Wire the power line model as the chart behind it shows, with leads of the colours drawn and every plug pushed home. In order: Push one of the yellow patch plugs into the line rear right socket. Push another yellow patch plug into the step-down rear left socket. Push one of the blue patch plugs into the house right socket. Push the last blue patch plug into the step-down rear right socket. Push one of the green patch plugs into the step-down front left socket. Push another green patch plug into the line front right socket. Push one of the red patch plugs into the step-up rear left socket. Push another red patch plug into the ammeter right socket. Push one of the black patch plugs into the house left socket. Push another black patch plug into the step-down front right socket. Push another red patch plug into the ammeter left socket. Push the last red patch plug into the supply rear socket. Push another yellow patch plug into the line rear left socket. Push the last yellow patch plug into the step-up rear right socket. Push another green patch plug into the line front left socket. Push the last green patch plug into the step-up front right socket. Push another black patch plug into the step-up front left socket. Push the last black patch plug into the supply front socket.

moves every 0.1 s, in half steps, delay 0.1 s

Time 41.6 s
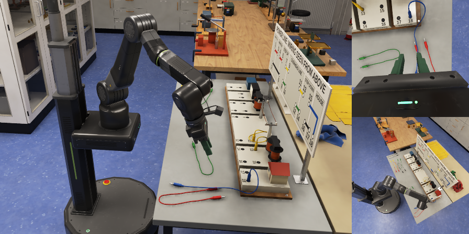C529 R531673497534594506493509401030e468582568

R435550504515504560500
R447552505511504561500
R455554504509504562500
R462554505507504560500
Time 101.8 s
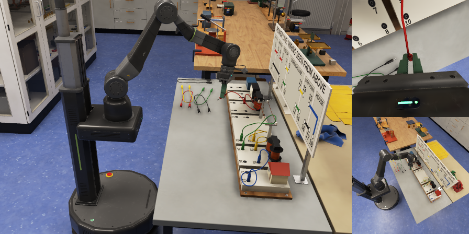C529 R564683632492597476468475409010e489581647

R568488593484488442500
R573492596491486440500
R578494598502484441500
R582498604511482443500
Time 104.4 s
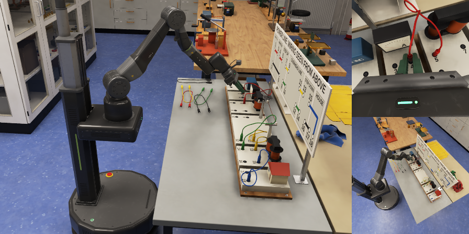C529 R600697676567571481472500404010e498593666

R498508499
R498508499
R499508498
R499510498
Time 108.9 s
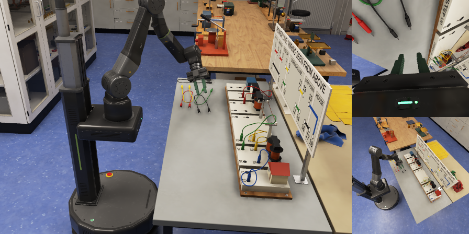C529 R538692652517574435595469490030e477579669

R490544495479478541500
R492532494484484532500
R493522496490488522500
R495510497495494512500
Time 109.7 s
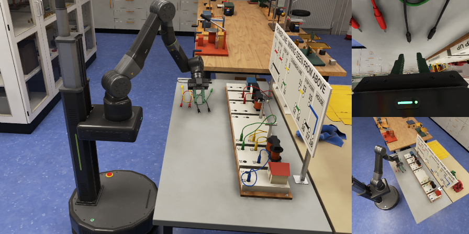C529 R536701651506567426600500508030e486587676

R498552501
R498542501
R498530499
R498520499502500499500
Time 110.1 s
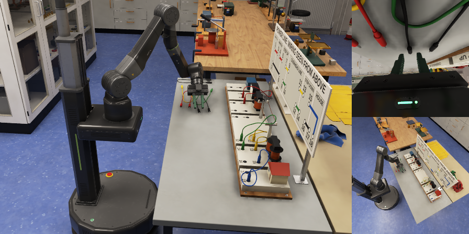C529 R536711651506566426600500508030e490592679

hold
R498502499
hold
R498498499500500500470
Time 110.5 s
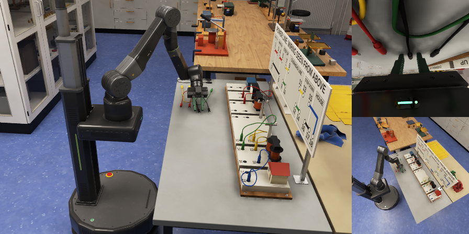C529 R536714651506567426600500508030e492594680

hold
hold
hold
hold
hold
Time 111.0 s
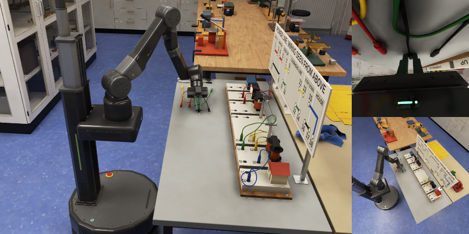C529 R536714651506567426600500508010e492594680

hold
hold
R499478498502500499500
R500452500505502496500
R501422510515510487500
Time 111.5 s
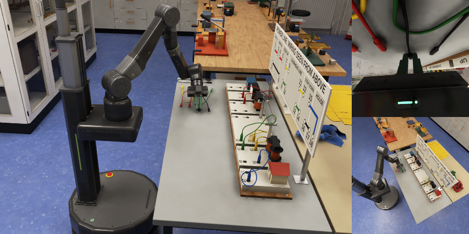C529 R536709651506568427600499508011e489590678

R505400524527518478500
R508388541540522472500
R511386553546522470500
R511386561549522474500
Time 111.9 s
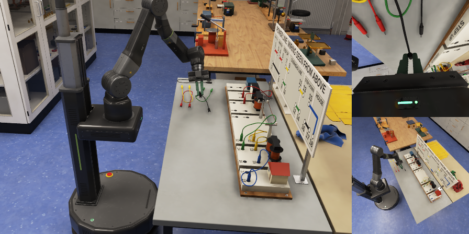C529 R537690658511581442598483493011e476578669

R511388561551524475500
R509388554554524476500
R508388543554524478500
R508384529553524481500
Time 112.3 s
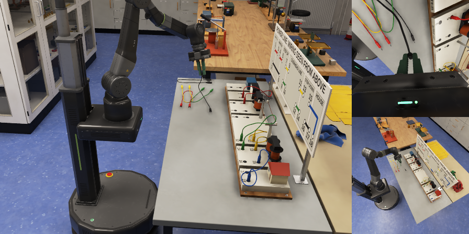C529 R540663671521595478589472464011e453565652

R509380516553526483500
R506376498553528483500
R503374482553528481500
R501374466551528481500
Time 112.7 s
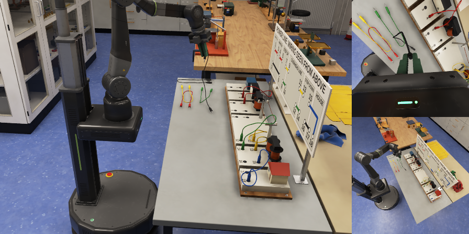C529 R542640673531595506578479441011e440562642

R499374454549530482500
R498378442545530481500
R495384433540530480500
R494400412532530481500
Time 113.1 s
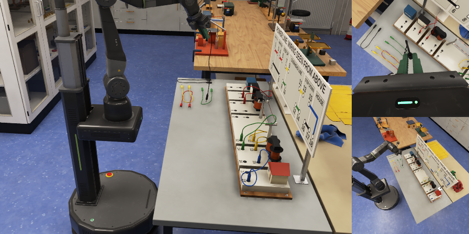C529 R541611660550581531558495419010e419562633

R492422392522530483500
R492454376513530488500
R491482367504528493500
R490500362501528496500
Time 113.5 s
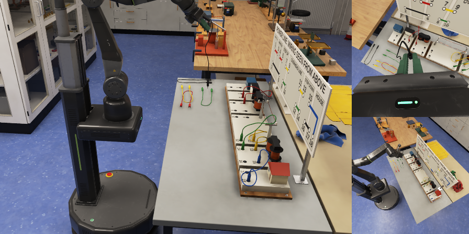C529 R539599635564572528539500408010e410563636

R489508360497528497500
R491510359495528497500
R489512360496526499500
R483516359496526499500
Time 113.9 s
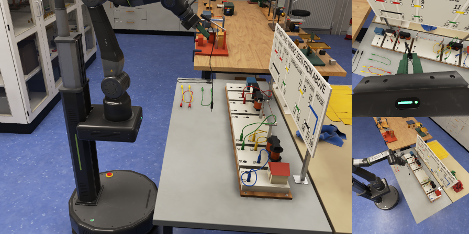C529 R536601605570570514521499402010e413562641

R472520365494524502500
R453532378495524504500
R438542393497522505500
R431546418499518504500
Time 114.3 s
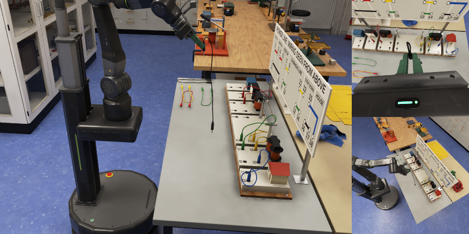C529 R527606579571571500504497400011e417562643

R433548440500516506500
R443550454502514508500
R459556458505512511500
R481566462508508512500
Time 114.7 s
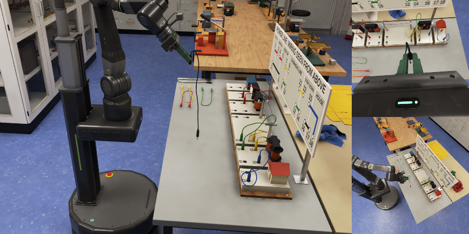C529 R516615569568573495495498400011e418562645

R503570466510504512500
R522574467511500509500
R535574461511498509500
R554574447509498508500
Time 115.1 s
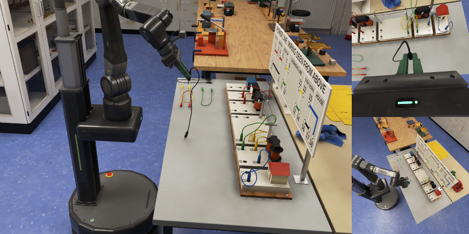C529 R517630561562578499492505400011e426561637

R571572434505500505500
R581570425
R583564420500500500500
R585562420498500499500
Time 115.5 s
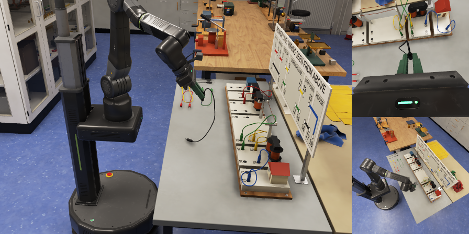C529 R534647544559581503493509401011e449566614

R587562419495500495500
R587562419494500493500
R587562417493502491500
R587562417491502492500
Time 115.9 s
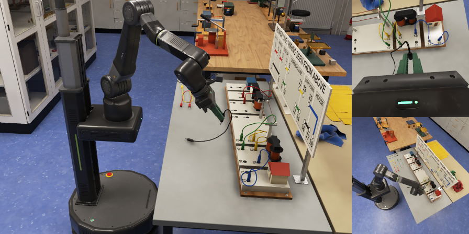C529 R553661526561579501493506400011e467577596

R585562420489500491500
R579570426489502491500
R569580435491502492500
R546584458
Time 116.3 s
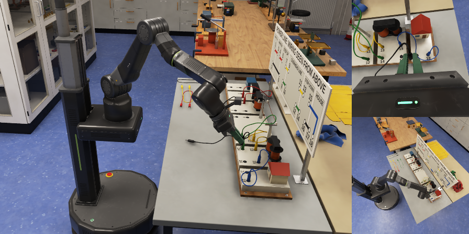C529 R569677510565576496493501400011e482592581

R525580478
R509562493
R500546500500500500500
R499524502
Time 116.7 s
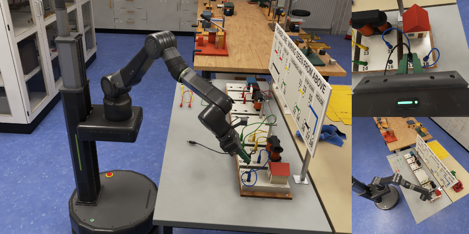C529 R573692507566575495493500400011e487601576

hold
hold
hold
hold
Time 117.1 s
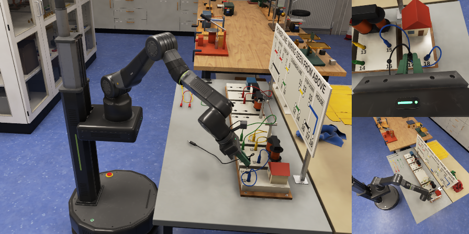C529 R573693507566575495493500400011e487601576

hold
R497496505
hold
hold
R499498502
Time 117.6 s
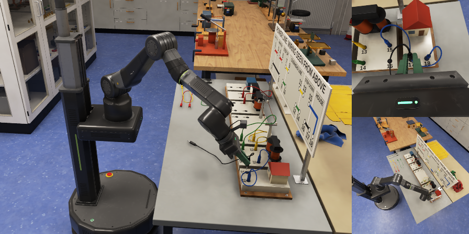C529 R573693507566575495493500400011e487601576

hold
hold
R503502495500500494500
R507508490498500486500
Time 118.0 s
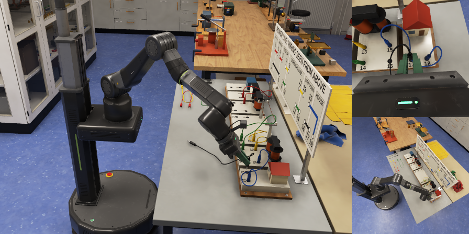C529 R573693507566575496493500400011e487601576

R501512498499500488500
R492512515
R484506525
R482502532
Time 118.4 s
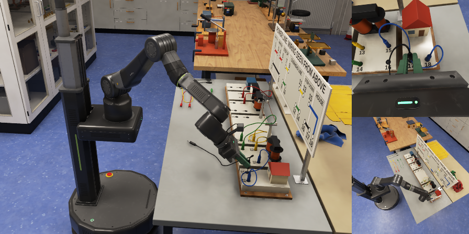C529 R573696508571571495493500400011e486601575

R482498532
R485496529
R496496507
R508494483
